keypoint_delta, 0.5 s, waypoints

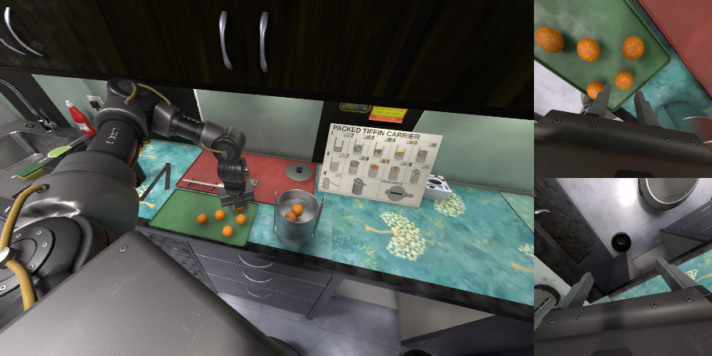R 605 338 -108, 0 100 0, -84 0 54, 110. L -102 583 427, 0 100 0, 96 0 28, 41. Base. Head 33 44. Camera 665, 0 69 72, 100 0 0

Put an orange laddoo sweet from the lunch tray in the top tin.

R500500500 L501541500506500503493500499 B500500500
